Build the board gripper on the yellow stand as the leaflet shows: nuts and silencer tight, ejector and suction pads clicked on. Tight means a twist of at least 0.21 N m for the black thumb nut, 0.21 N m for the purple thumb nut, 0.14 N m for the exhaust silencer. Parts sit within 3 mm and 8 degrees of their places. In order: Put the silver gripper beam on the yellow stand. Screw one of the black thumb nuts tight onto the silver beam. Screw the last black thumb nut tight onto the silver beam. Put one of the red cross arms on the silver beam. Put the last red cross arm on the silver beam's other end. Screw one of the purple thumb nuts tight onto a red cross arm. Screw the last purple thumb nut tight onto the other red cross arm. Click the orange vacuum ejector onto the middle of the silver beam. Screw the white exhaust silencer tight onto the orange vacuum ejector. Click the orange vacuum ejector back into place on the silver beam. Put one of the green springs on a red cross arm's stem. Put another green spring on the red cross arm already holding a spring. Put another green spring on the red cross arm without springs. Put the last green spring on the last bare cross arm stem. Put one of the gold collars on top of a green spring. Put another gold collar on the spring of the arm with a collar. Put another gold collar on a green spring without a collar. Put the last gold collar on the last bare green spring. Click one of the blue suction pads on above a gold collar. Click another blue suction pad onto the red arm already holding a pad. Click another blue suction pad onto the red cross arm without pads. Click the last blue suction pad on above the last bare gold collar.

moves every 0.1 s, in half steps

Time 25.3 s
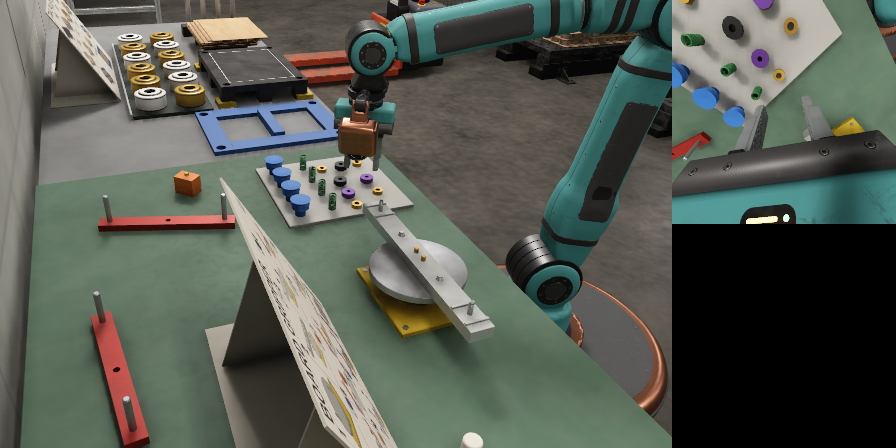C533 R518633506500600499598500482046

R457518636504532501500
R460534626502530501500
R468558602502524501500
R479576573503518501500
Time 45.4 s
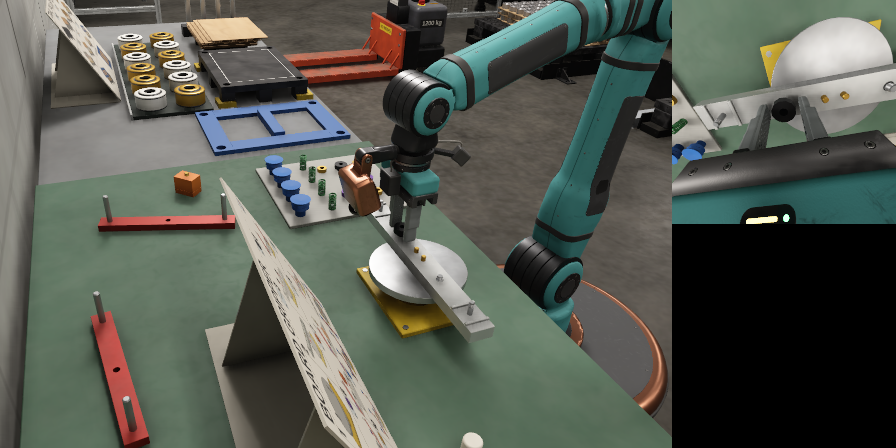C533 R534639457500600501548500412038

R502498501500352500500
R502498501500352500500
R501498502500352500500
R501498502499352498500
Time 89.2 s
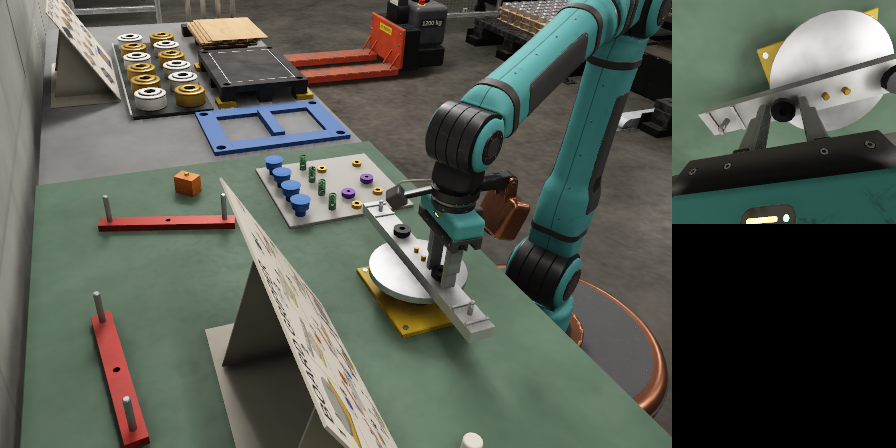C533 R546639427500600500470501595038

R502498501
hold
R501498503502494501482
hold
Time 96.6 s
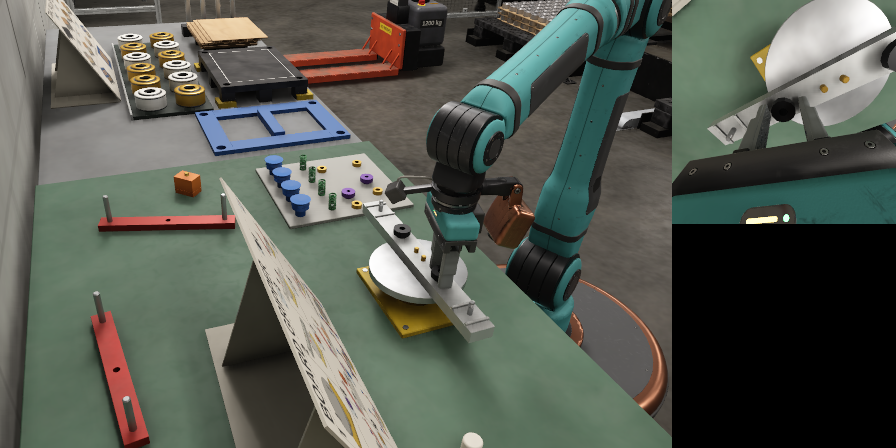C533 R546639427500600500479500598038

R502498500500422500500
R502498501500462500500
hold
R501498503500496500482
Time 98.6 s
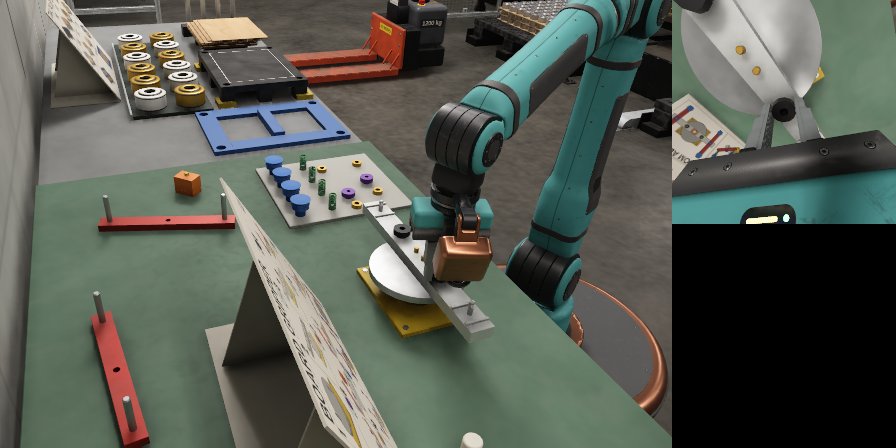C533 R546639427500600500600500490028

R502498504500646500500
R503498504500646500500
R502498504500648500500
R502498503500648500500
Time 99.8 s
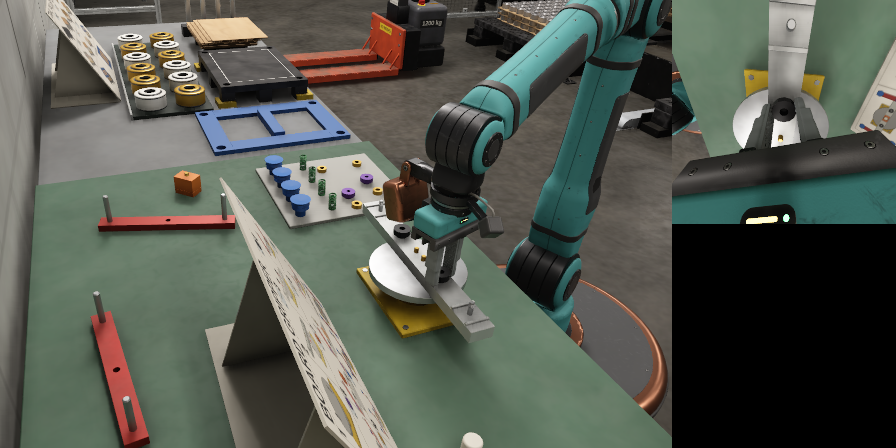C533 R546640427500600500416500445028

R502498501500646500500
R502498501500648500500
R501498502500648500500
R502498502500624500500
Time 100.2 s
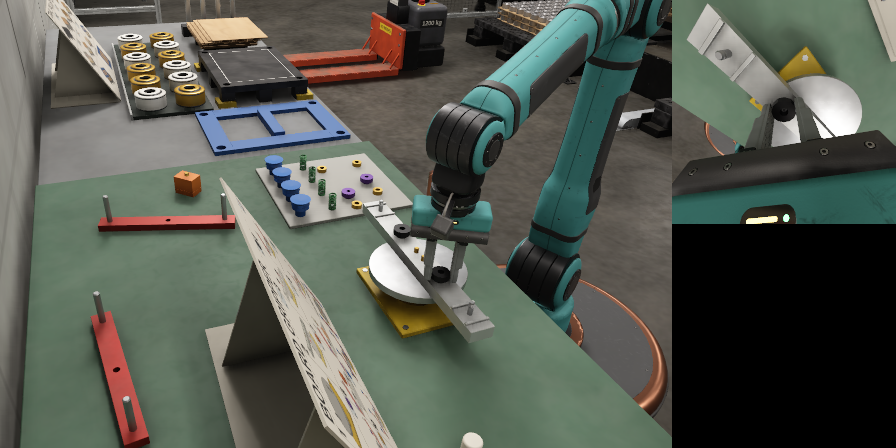C533 R546640427500600500403500524028

R502498502500580500500
hold
hold
hold
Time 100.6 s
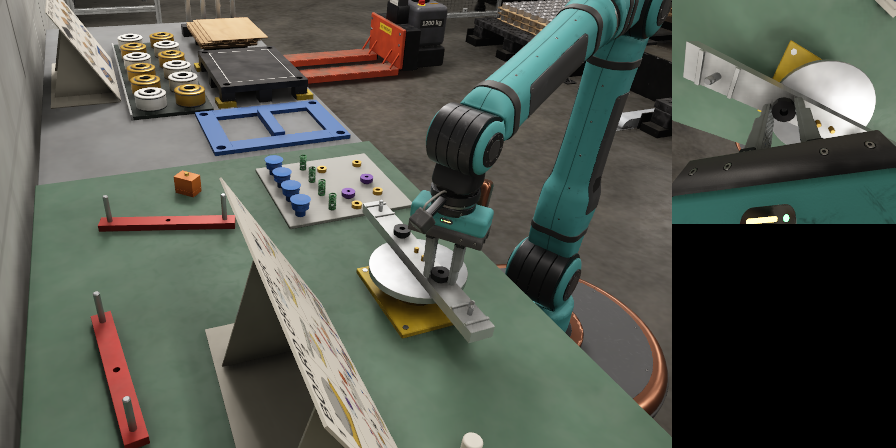C533 R546640427500600500412500547028

hold
R501498502500500500510
hold
hold
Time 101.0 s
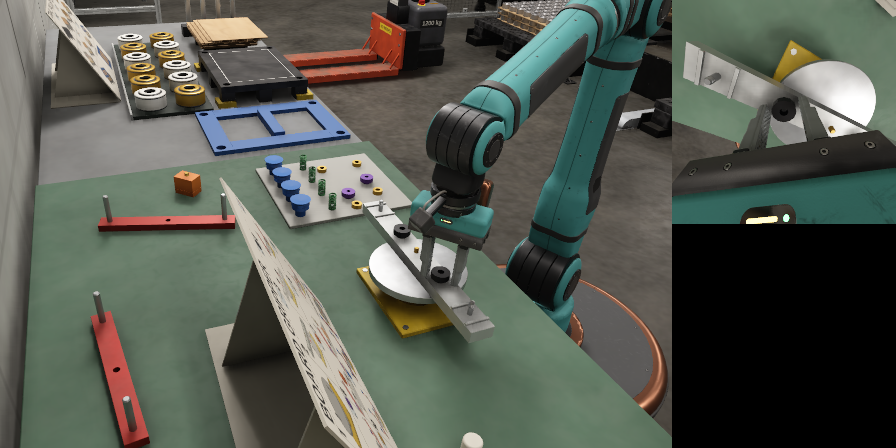C533 R546640427500600500412500547038

hold
R501498502500492500500
R501498502500458500500
R501498502500418500500
R503496501500386500500
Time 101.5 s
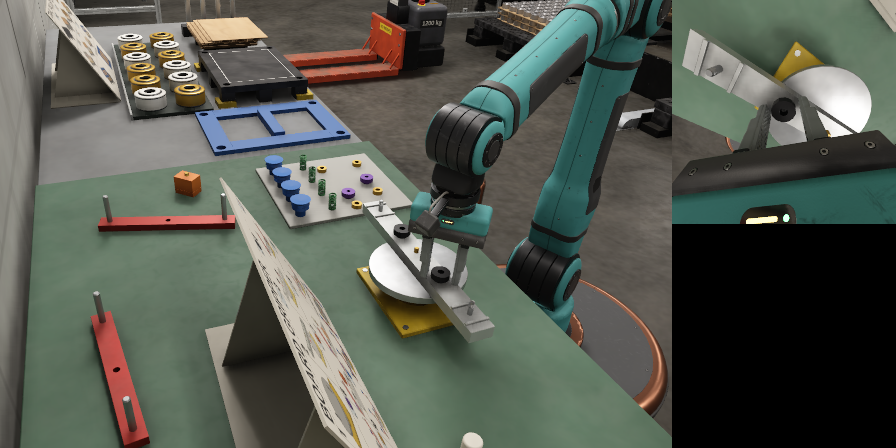C533 R546640427500600500405500530038

R503496501500370500500
R502498502500364500500
R502498502500364500500
R501498502500364500500
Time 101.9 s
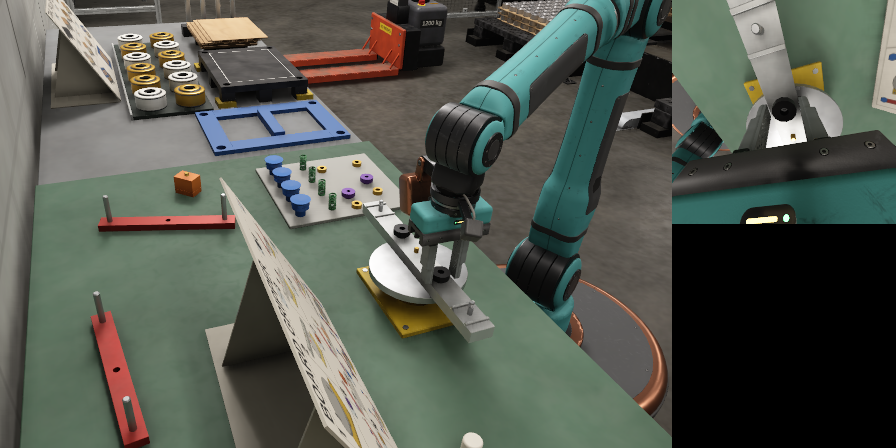C533 R546640427500600500409500458038

R502498501499364502500
R502498501499364502500
R501498501499364501500
R501498502500364500500
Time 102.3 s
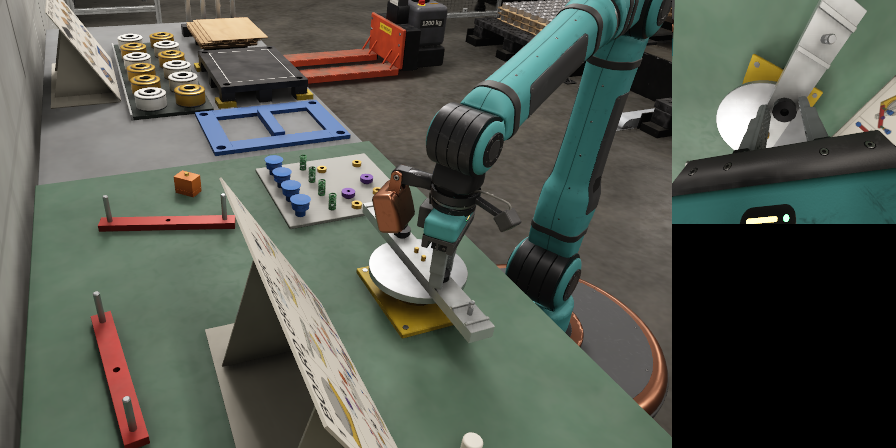C533 R546640427500600500463500407038

R501498502500364500500
R500498502500362500500
R502496502500362500500
R502496502500364500500
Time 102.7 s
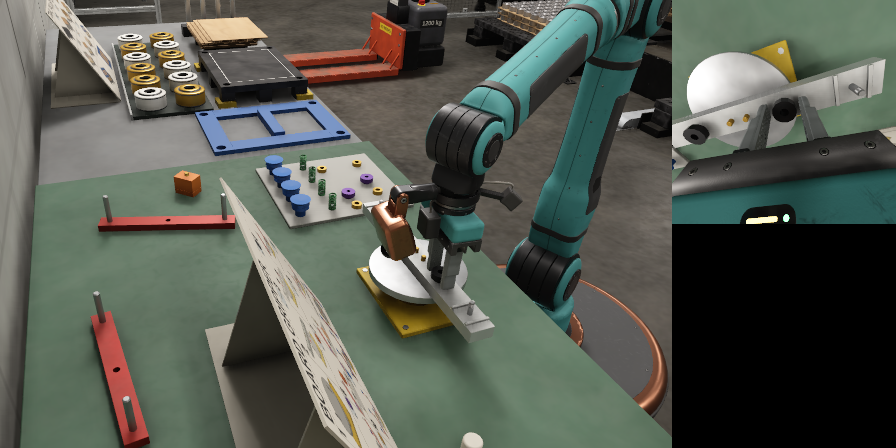C533 R546640427500600500537500407038

R502498501500364500500
R502498501500364500500
R501498501500364500500
R501498502500364500500
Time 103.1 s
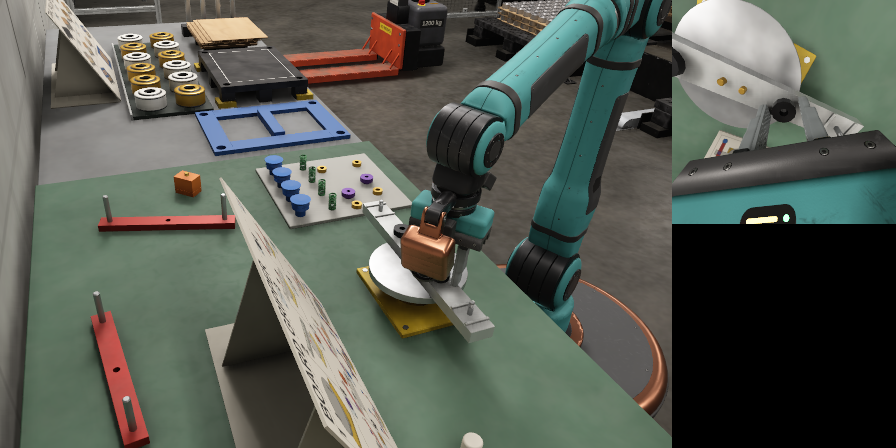C533 R546640427500600501591500458038

R501498502499364498500
R500498502500364498500
R500498502500370500500
R500498502500406500500
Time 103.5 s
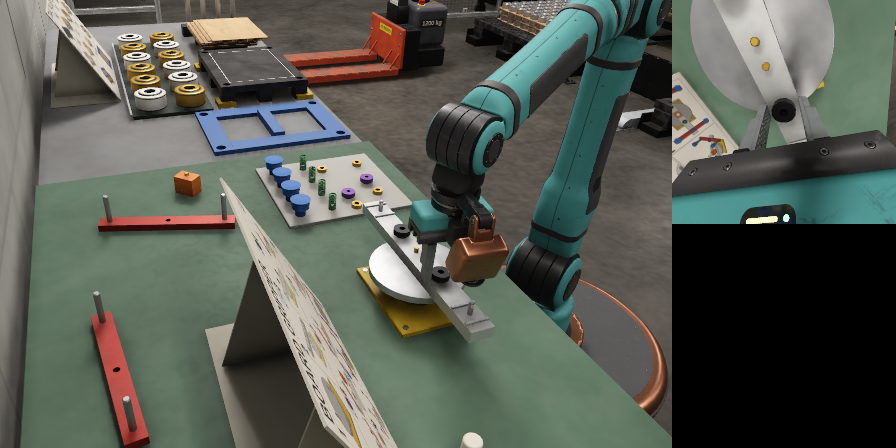C533 R546640427500600500595500532038

R502498501500446500500
hold
R502498501500494500482
hold
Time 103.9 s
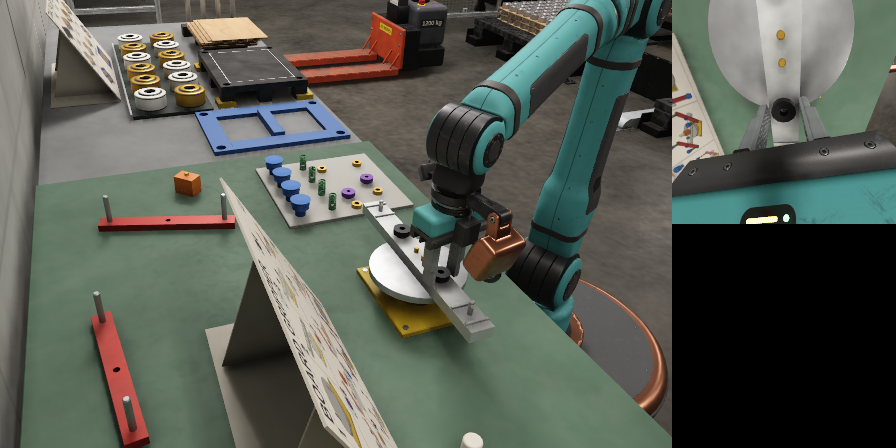C533 R546640427500600500585500553030

hold
hold
R501498503500508500500
R501498503500544500500
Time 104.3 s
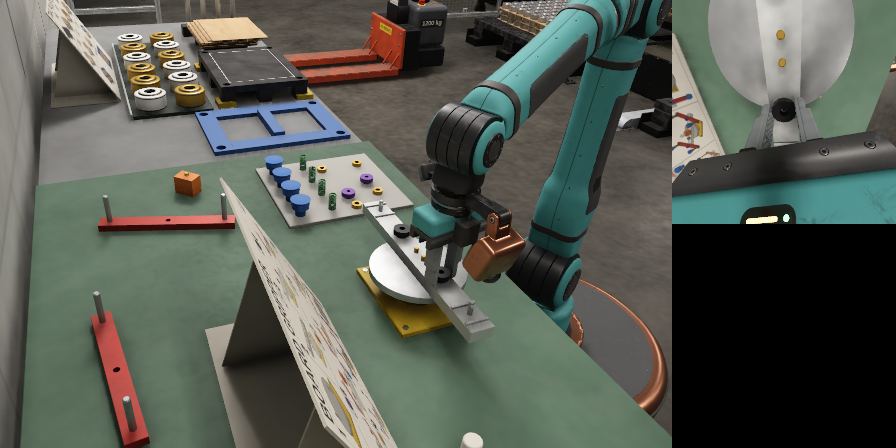C533 R546640427500600500586500551028

R501498503500588500500
R501498503500622500500
R501498503500636500500
R502498502500642500500
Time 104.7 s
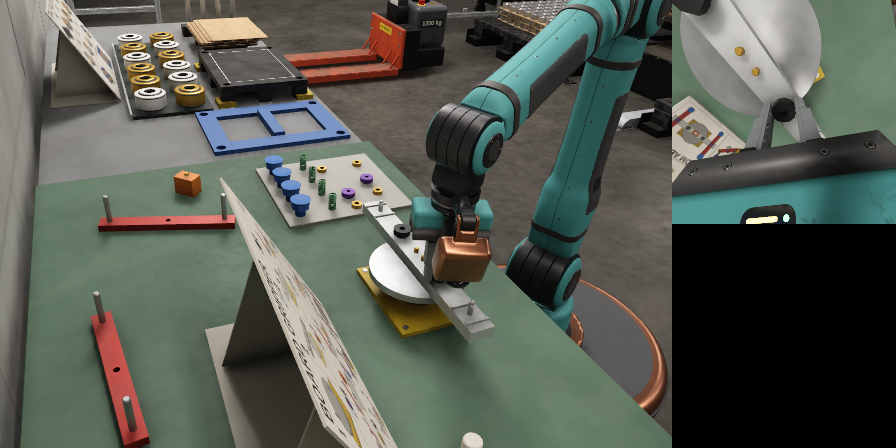C533 R546640427500600500599500489028

R502498502500644500500
R502498502498644500500
R501498502498644501500
R501498502500644500500
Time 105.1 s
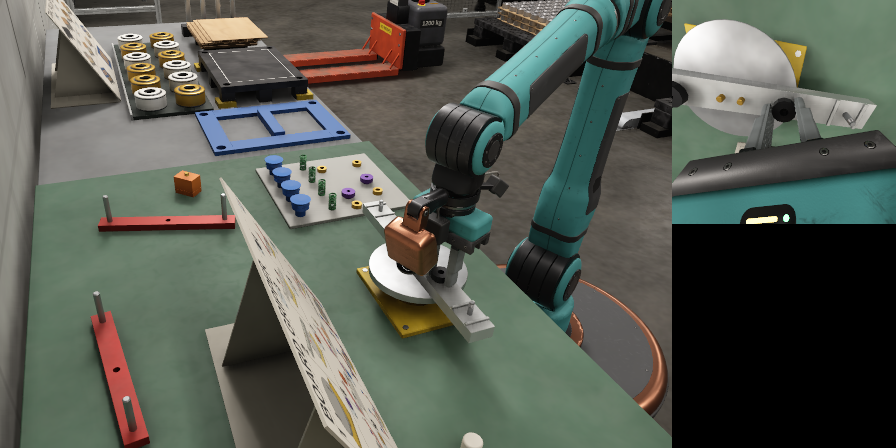C533 R546640427500600500561500421028

R501498501500644500500
R501498503500644500500
R501498503500644500500
R502498502500644500500
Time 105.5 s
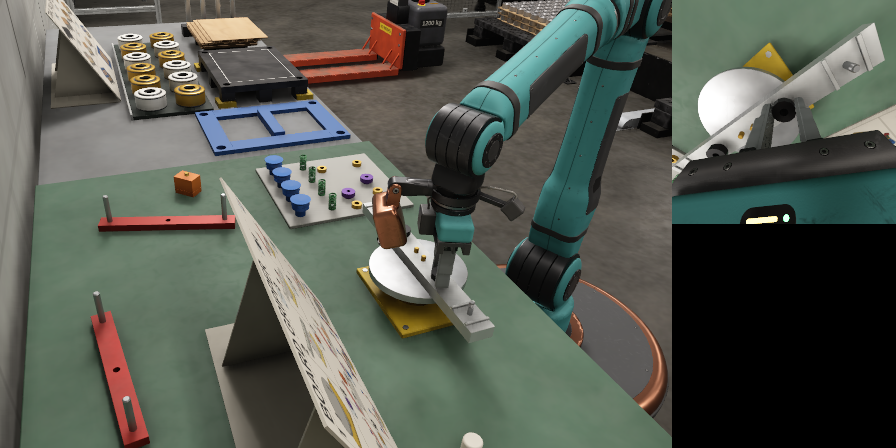C533 R546640427500600500486500401028

R502498502500644500500
R500498502500644500500
R501498502500644500500
R501498502500644500500
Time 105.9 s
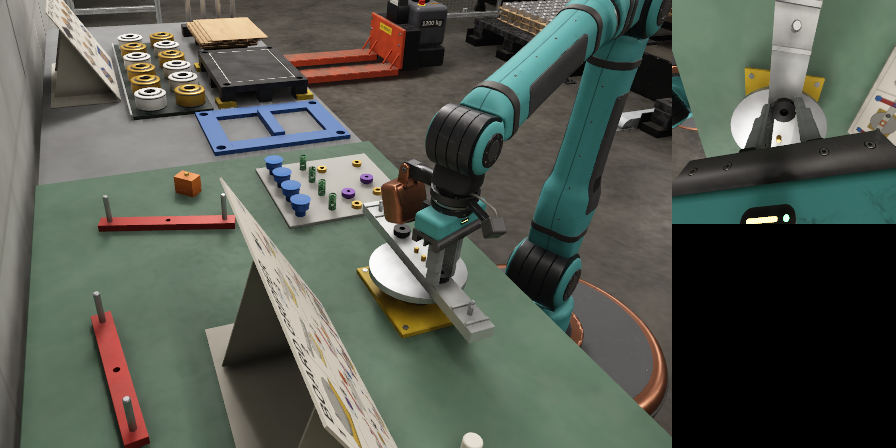C533 R546640427500600500419500441028

R501498501500646500500
R501498503500646500500
R501498503500640500500
R502498502500602500500
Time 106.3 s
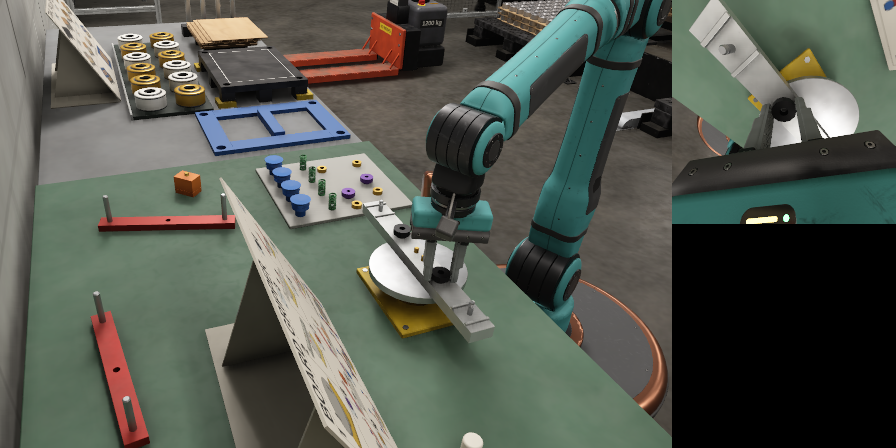C533 R546640427500600500400500506029

R502498502500558500500
hold
hold
hold
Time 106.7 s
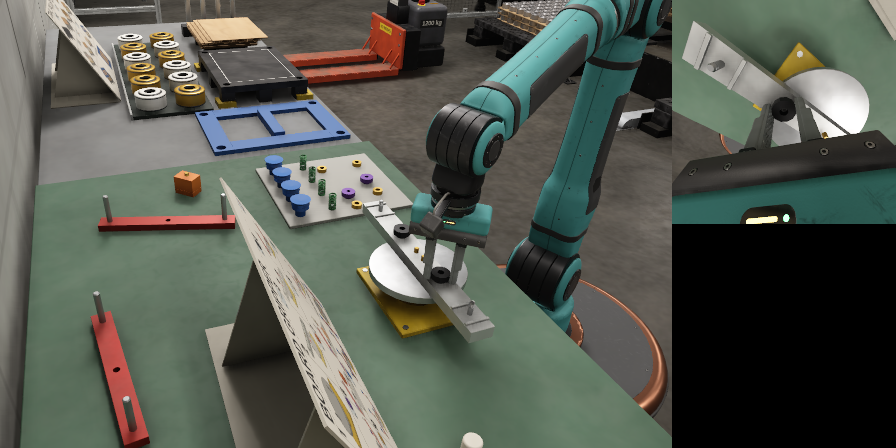C533 R546640427500600500405500531029

hold
R501498502500502500513
hold
hold
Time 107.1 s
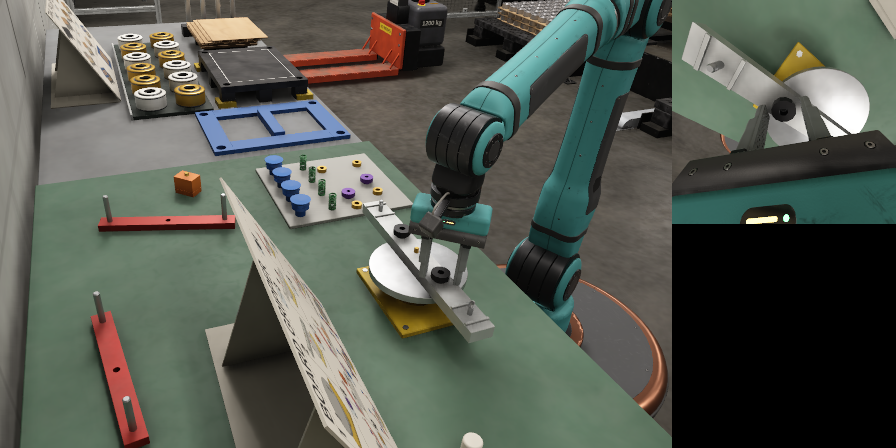C533 R546640427500600500405500532042

hold
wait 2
R503486501
R499472503500498500500
R480454511500490500500
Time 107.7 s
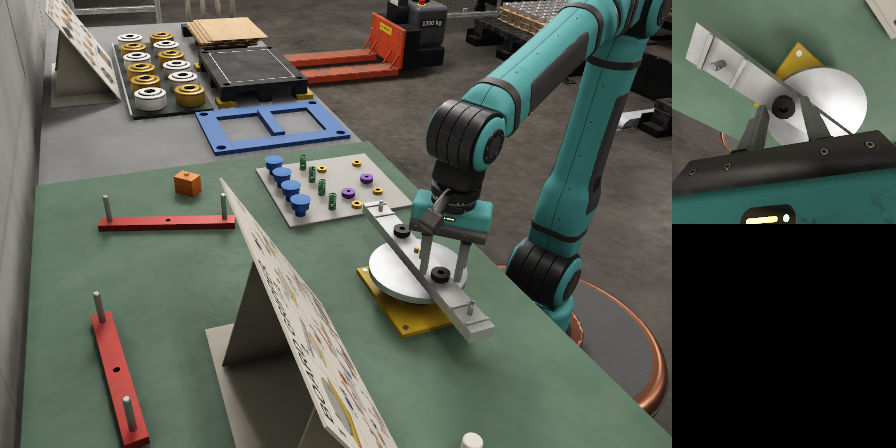C533 R545638427500600500405500531042

R456448525500478500500
R425464540500464500500
R400484553500454500500
R386504560500448500500
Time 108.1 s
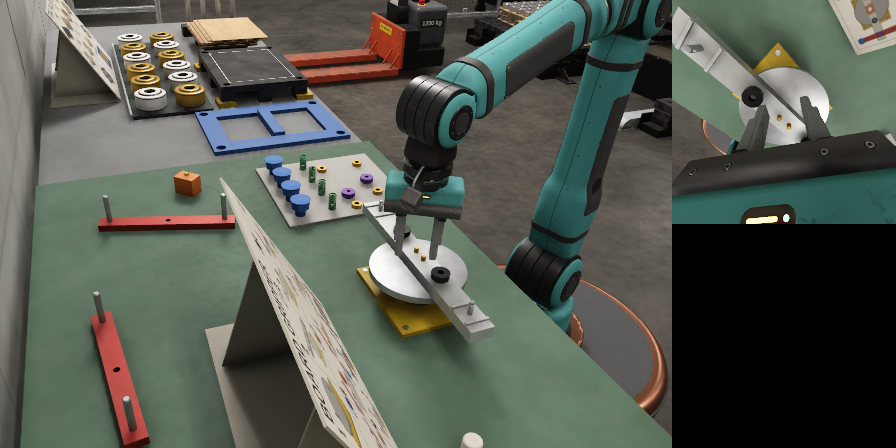C533 R533633433500600500401500512042

R380510565500444500500
R377514568500442502500
R376514566500442502500
R376514566500442502500
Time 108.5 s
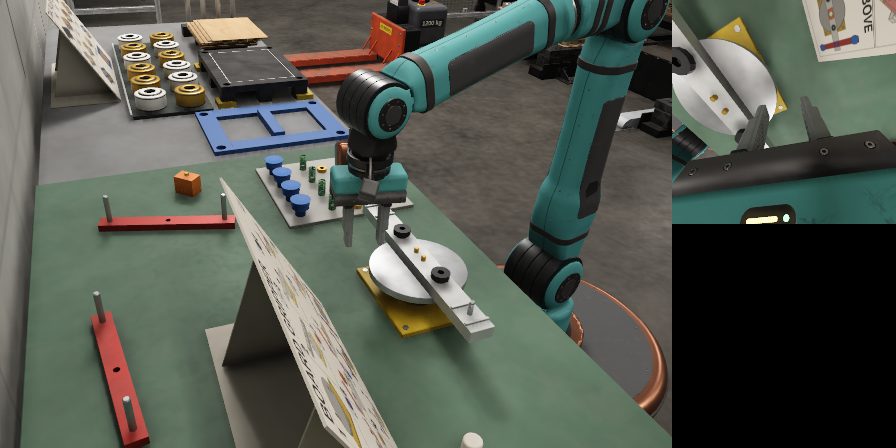C533 R514635443501600500402501480042

R377514567502442502500
R376514568501442502500
R376514568501442503500
R376514566501442503500
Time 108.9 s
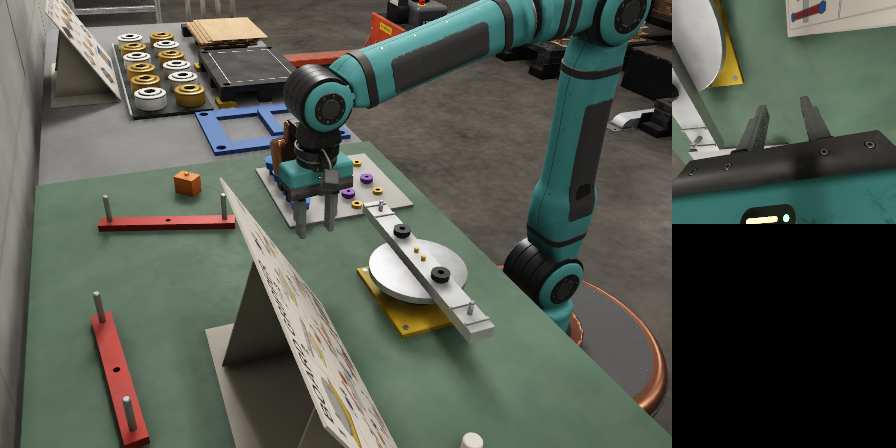C533 R496637452501600500412501453042

R377516566501442503500
R377516566501442503500
R376514567499442502500
R376514566500442500500
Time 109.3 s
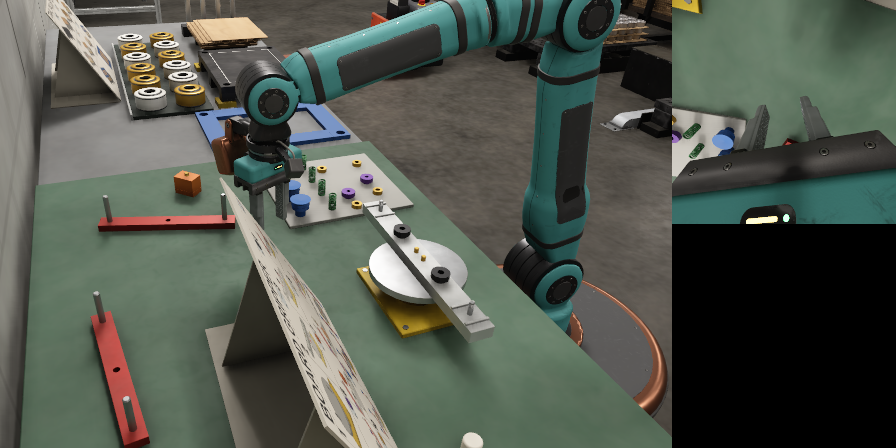C533 R474640464501600500434500425042

R375514566501442501500
R376516566501442502500
R377516564501442502500
R378516565501442502500
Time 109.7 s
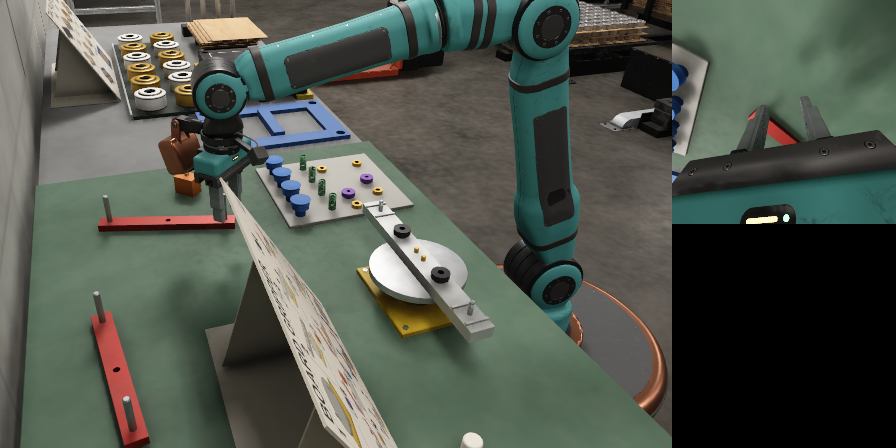C533 R454642474501600500461500408042

R377514564501442502500
R379514564501444502500
R379514565501444502500
R389522558500448502500
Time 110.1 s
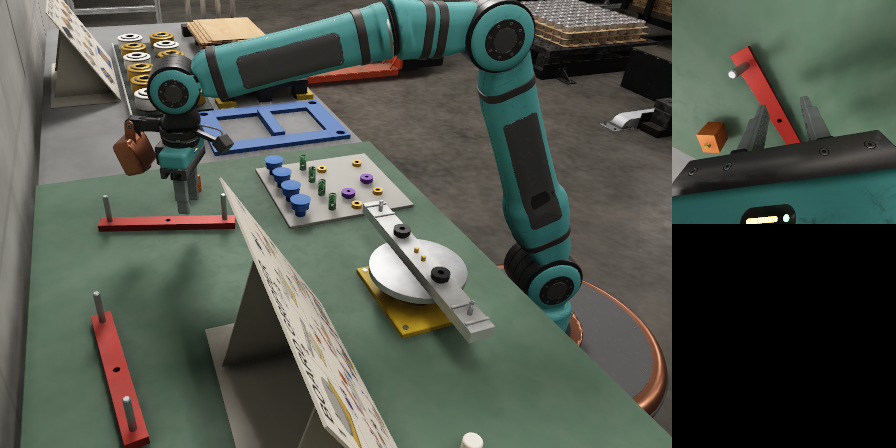C533 R434645485500600500492500400042

R405530551500456502500
R437536532500470500500
R468534519
R490522505
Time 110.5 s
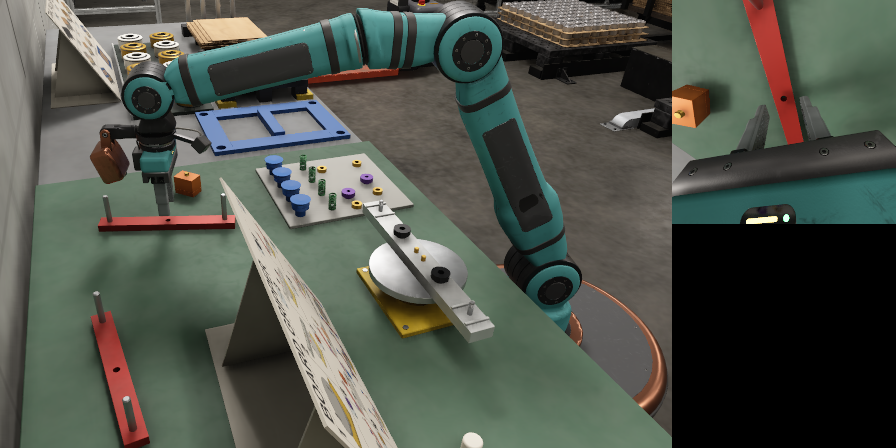C533 R424651490501600500509500400042

R498510502500498502500
hold
hold
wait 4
R504496496
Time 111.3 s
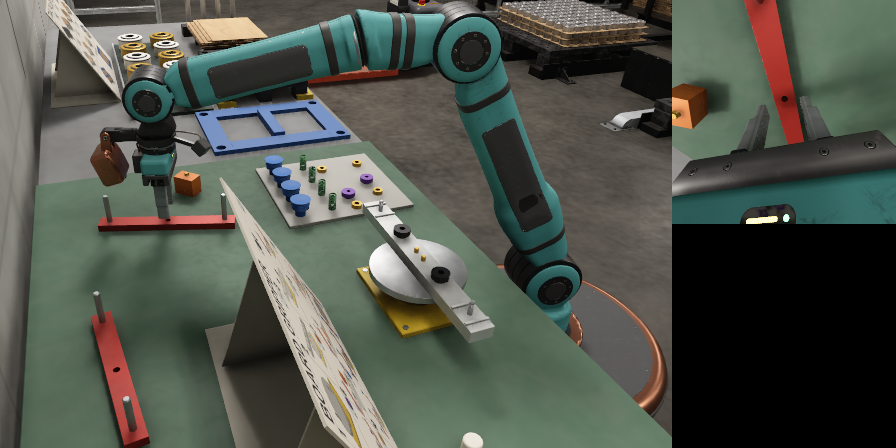C533 R423652490500600500509500400042

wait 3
R502496498
hold
hold
R502504498
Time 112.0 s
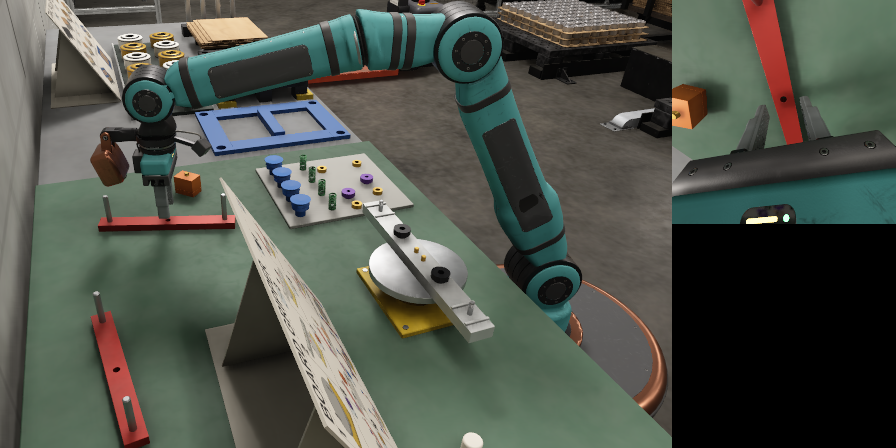C533 R424652490500600500509500400042

R502512498
R502526498
R504534500
R504534500
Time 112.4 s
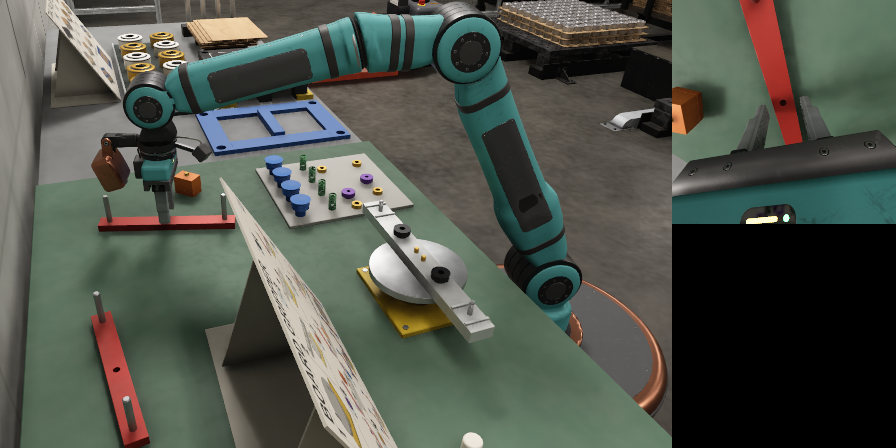C533 R424655490500600500509500400042

R502528500
hold
hold
hold
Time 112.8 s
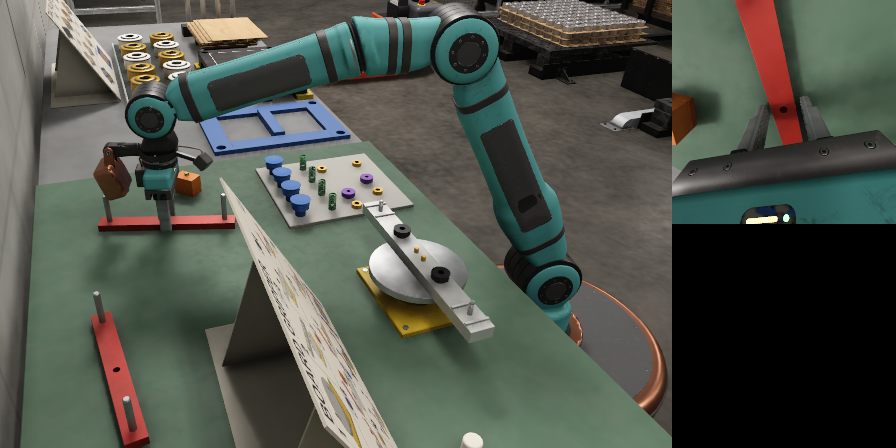C533 R424659490500600500509500400042

R502498498500500500460
R502498498500500500460
R502498498500500500464
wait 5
R502486500
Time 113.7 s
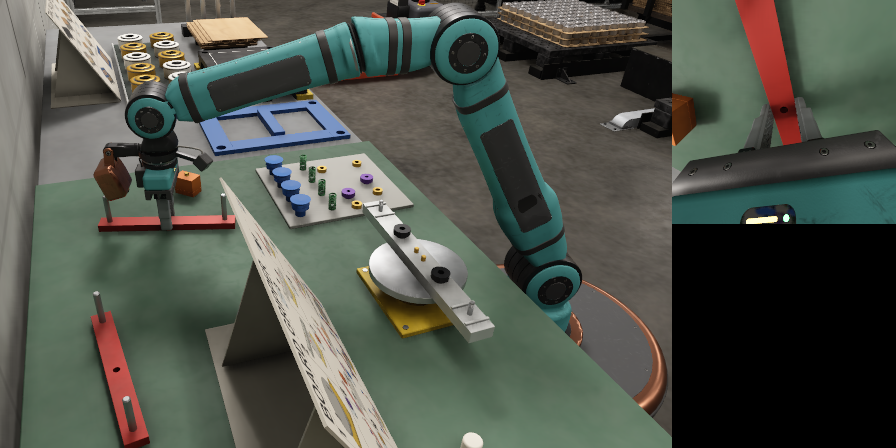C533 R424659490500600500509500400029

R506470499
R524448496500498500500
R551430493500496500500
R585430490500492500500
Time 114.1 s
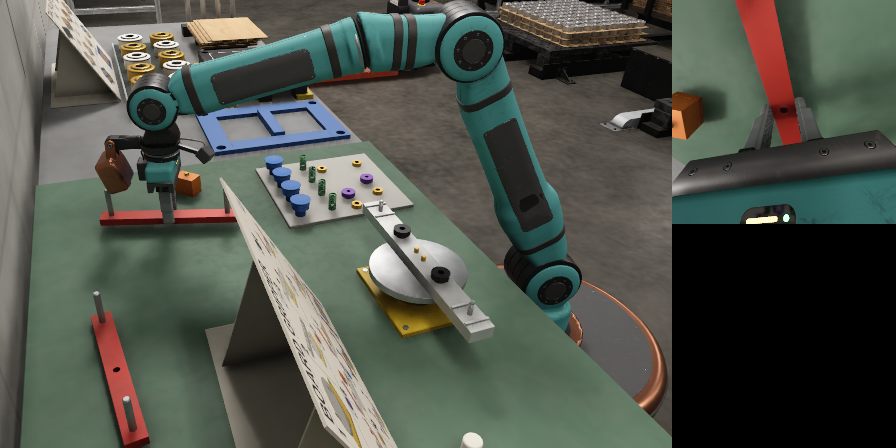C533 R425655490500600500510500400029

R612440485500492502500
R629452485500490500500
R637456483500490500500
R638460483500490500500
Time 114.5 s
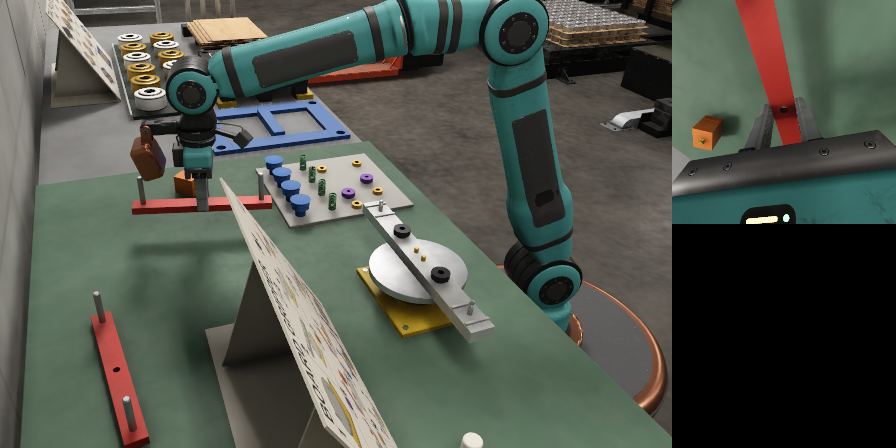C533 R445646487500600500515500401029

R641460482500490500500
R641460482500490500500
R639460483500490498500
R640460483500490498500
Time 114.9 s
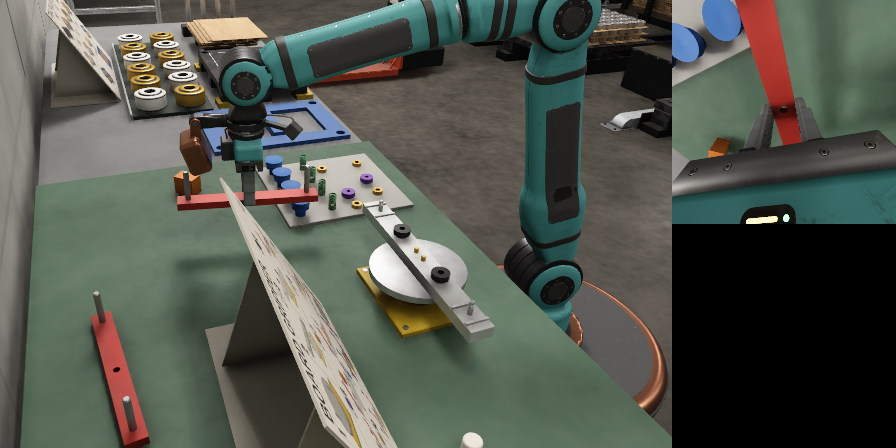C533 R467640484499600500521500402029

R639460483500488498500
R639460483500488500500
R640460483500490500500
R641460484500490500500
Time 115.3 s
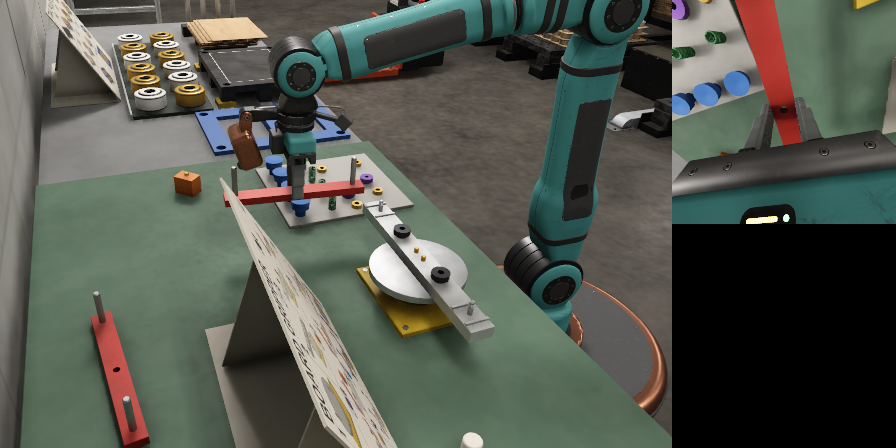C533 R489635482500600500527500404029

R640460483500490500500
R641460483500490500500
R637462484498490499500
R629474485499490497500
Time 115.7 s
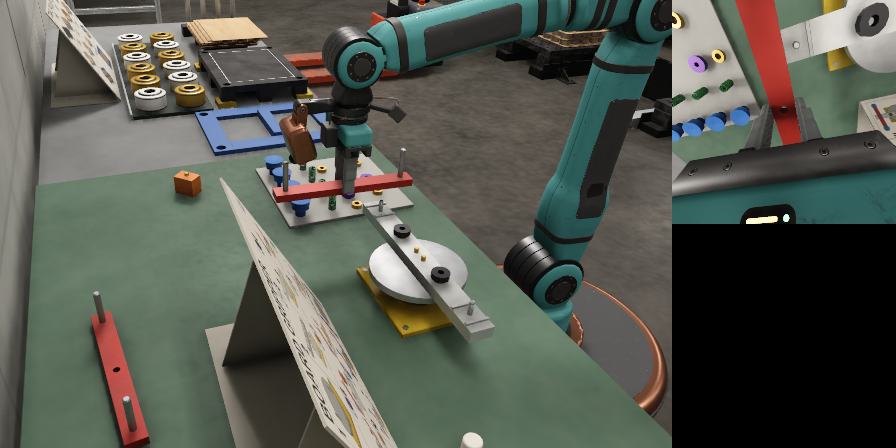C533 R512629479499600500532501405029

R612488488499492497500
R577506492501494498500
R543520495
R518518498
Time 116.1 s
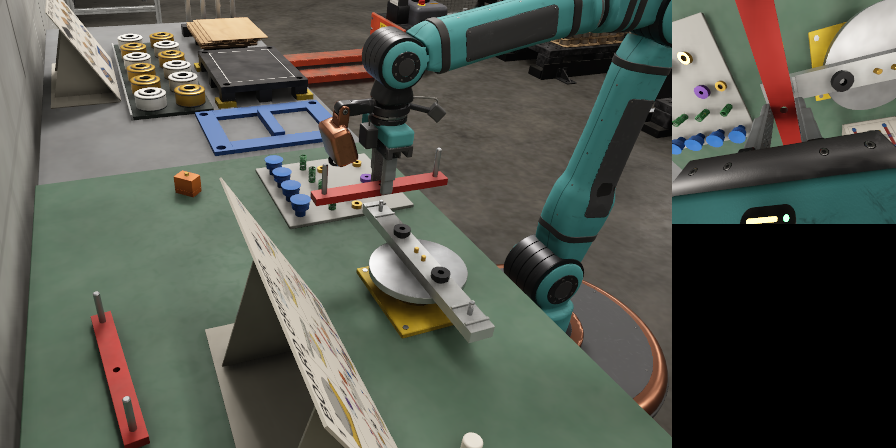C533 R526629477500600500536500407029

hold
hold
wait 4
R501498503
hold
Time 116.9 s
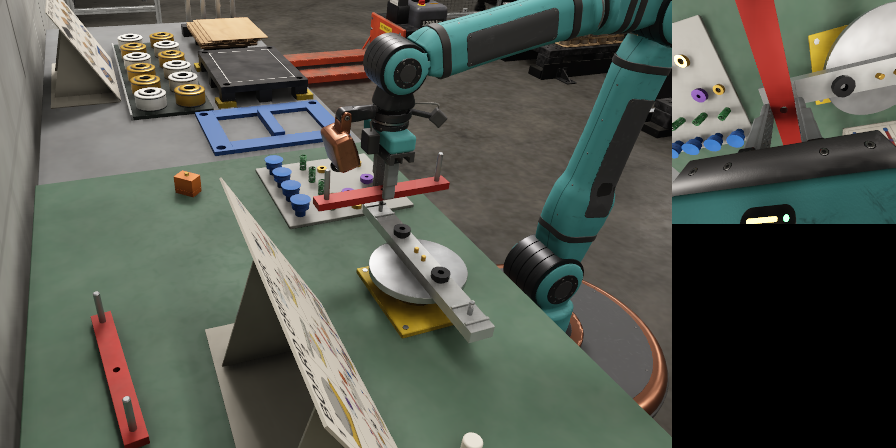C533 R526631477500600500536500407029

hold
hold
R500502500
R498508499
R498516499
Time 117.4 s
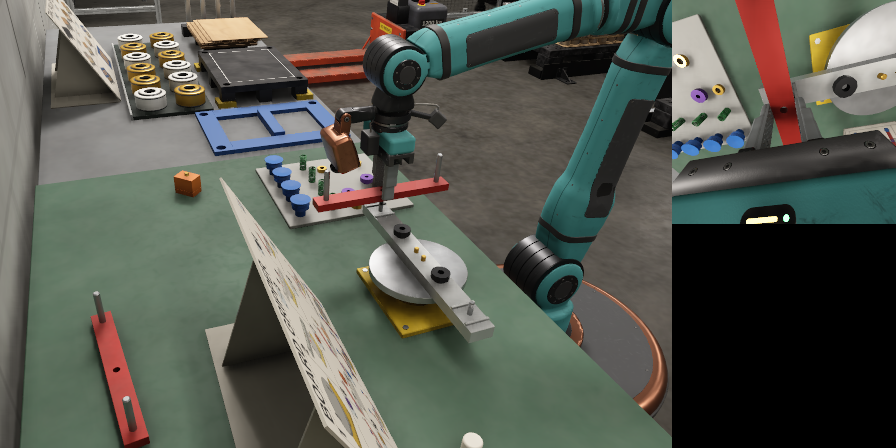C533 R526632477500600500536500407029

R500520500
R502520501
R502516501
R502510501
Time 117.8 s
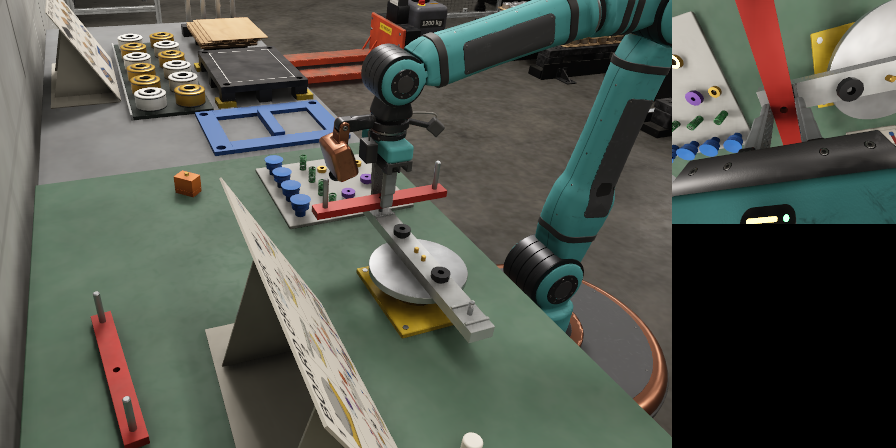C533 R526636477500600500536500407029

hold
hold
hold
hold
R502500501
